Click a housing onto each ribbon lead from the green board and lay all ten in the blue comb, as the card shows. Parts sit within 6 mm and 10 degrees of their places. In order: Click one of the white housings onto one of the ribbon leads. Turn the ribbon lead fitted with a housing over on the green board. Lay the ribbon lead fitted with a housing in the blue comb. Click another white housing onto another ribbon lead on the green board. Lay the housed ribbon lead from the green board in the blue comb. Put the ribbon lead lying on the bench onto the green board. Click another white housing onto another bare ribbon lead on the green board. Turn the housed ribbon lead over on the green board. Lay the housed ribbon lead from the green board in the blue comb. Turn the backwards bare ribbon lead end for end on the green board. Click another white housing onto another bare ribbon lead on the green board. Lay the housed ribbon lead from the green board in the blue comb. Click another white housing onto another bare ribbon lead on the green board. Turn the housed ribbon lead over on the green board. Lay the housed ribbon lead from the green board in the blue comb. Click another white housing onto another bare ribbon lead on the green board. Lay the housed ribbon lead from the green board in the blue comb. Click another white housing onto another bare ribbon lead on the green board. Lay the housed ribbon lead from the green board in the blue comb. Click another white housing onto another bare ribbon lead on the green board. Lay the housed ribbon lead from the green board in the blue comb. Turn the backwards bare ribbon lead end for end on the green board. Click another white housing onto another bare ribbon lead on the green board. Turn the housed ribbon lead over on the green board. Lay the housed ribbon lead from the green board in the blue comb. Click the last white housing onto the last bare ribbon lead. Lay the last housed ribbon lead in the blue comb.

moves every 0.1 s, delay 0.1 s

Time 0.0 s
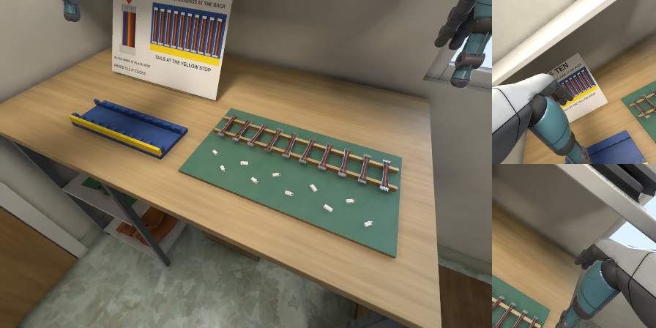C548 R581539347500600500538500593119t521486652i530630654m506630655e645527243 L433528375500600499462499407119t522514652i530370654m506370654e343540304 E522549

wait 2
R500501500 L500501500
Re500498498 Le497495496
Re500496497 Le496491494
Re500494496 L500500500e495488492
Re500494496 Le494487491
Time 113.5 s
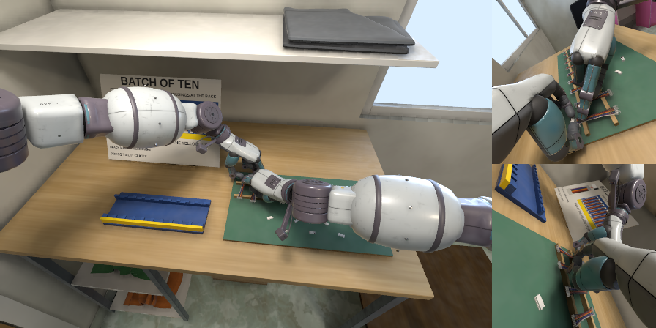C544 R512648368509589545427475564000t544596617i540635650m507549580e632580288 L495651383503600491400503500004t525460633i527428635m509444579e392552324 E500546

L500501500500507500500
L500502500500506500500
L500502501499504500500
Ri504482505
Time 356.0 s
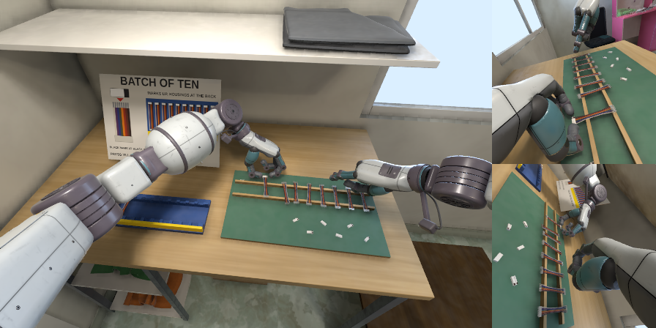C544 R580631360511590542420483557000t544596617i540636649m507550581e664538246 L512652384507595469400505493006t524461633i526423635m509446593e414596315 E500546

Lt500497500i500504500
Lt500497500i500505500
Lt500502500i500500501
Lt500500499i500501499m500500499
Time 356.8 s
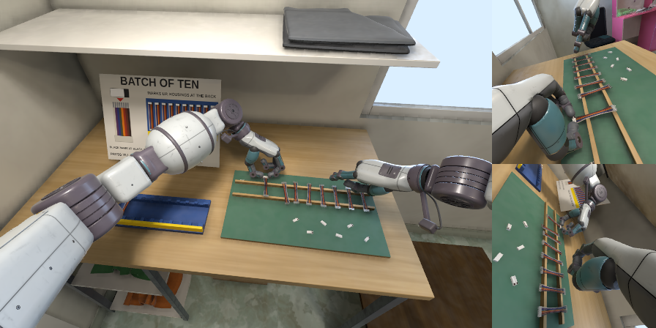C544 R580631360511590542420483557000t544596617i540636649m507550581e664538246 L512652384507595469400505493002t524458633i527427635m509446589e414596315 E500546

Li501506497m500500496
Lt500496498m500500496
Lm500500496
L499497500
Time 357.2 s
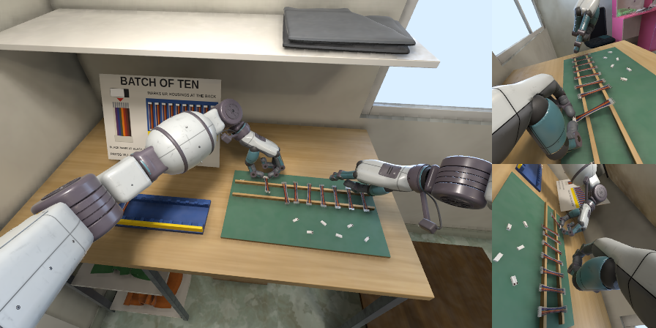C544 R580631360511590542420483557000t544596617i540636649m507550581e664538246 L512652384507595469400505493001t524457633i527427636m509446584e414596315 E500546

L496490499m500500496
L488482498
L473474495e471490497
L458472491501501500500i501507497m500499498e459489492
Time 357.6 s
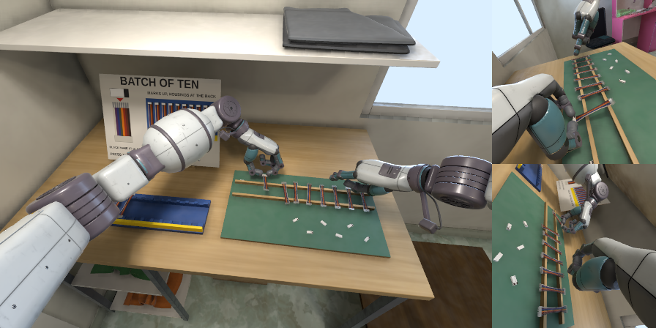C544 R580631360511590542420483557000t544596617i540636649m507550581e664538246 L509647383507595470400505494001t524457632i527427636m509446580e408594314 E500546

L446476489501502500500e452491486
L441482487501502500500e452493481
L439488487502502500500e453494478
L440490488502502500500e455493477
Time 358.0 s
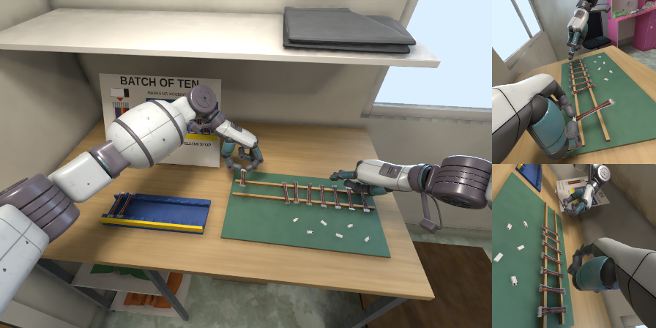C544 R580631359511590542419483557000t544596617i540636649m507550581e664538246 L487638379506596472400505495001t524457632i527427636m509445578e388590307 E500546

L439494487501503500500e458494476
L438495487501503500500e460493475
L438496487502503500500e462492473
L438499487502502500500e464492472
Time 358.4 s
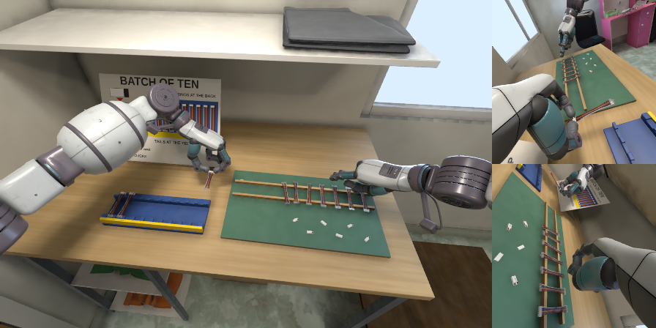C544 R580631360511590542420483557000t544596617i540636649m507550581e664538245 L462634374506597476400506499001t524457632i527427636m509445578e371587296 E500546

L438501487501502500500e466492473
L438503487501502500500e468491473
L439506487501503500500e471491473
L440507488502502500500
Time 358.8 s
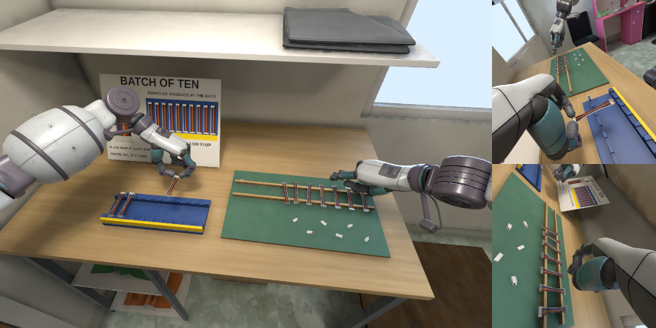C544 R580631359511590542419483557000t544596617i540636649m507550581e664538245 L437635368505598479400506502001t524457632i527427636m509445578e357584284 E500546

L443512488501502500500
L451516490
L468516494
L484514497
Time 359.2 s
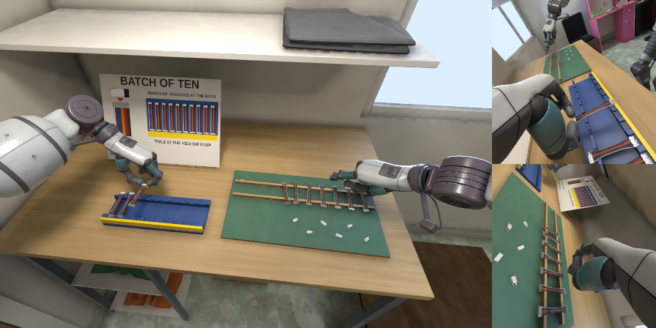C544 R580631360511590542419483557000t544596617i540636649m507550581e664538246 L415640364506598481400507504001t524458632i527427636m509445578e350583276 E500546

L495508499
hold
hold
hold
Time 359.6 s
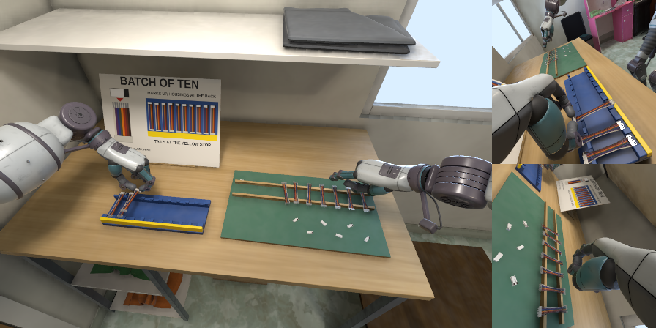C544 R580631360511590542420483557000t544596617i540636649m507550581e664538246 L412643363505598480400506504001t524458632i527427636m509445578e350583275 E500546

Le498494501
Le495486503
Le493480504
Le493478505
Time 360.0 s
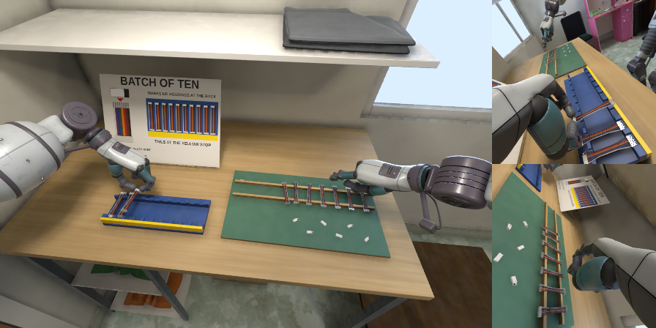C544 R580631360511590542420483557000t544596617i540636649m507550581e664538246 L413643364505598480400506505001t524458632i527427636m509445578e349579276 E500546

Le493477505
L500499500e494478505
L501500500e496479505
Le496477505
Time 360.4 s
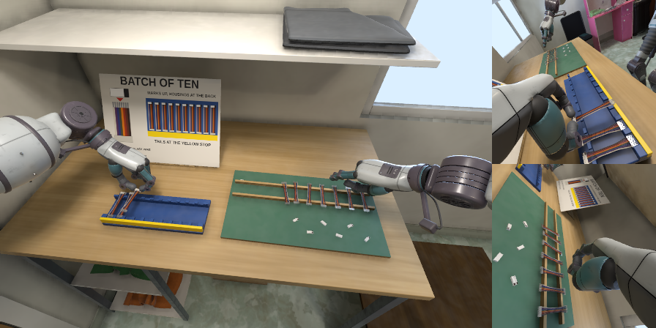C544 R580631359511590542420483557000t544596617i540636649m507550581e664538245 L413643363505598480400506504001t524457632i527427636m509445578e346569279 E500546

Le497478506
Lt501497500i502507496e498480506
Le499480507
Le499480506
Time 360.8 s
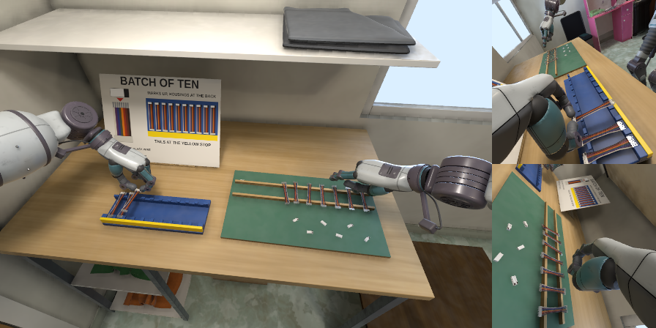C544 R580631360511590542420483557000t544596617i540636649m507550581e664538246 L413643364505598480400506504002t524458633i527427636m509445578e346561281 E500546

Le499480505
Le500480507
Le501480507
Le502482507
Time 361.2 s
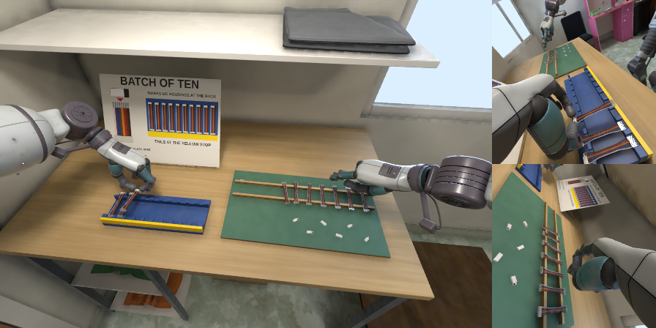C544 R580631360511590542420483557000t544596617i540636649m507550581e664538246 L413643364505598480400506504002t524459634i528428636m509445578e346553284 E500546

hold
hold
hold
hold
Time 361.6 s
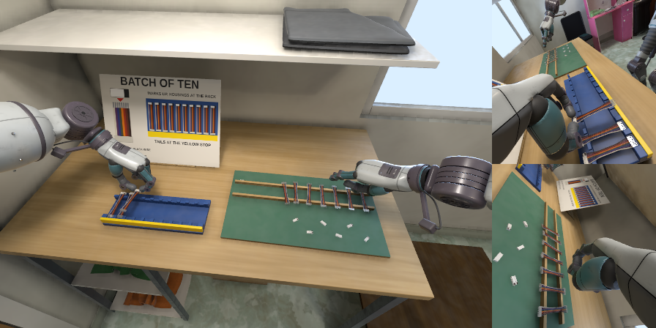C544 R580631360511590542419483557000t544596617i540636649m507550581e664538246 L413643364505598480400506504002t524459634i528428636m509445578e346550285 E500546

hold
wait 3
L500501500502500499500
L500502500503500499500
L499503499505499498500
